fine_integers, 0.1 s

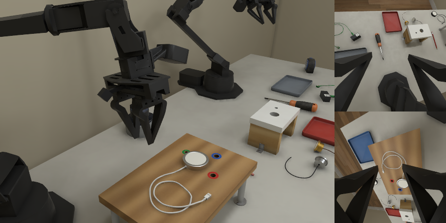R 300 -333 264, 23 -3 -97, -93 28 -23, 44. L 224 503 314, 55 -28 -79, -31 -94 11, 66. Camera 588 -669 540, -51 72 -47, 82 58 0
29987,-33255,26424,-17734,23755,-2468,4400,22431,50268,31371,27597,-3918,9069,6600

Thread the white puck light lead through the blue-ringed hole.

30365,-32948,25612,-21311,20740,-3698,4458,22430,50263,31360,27595,-3918,9067,6600
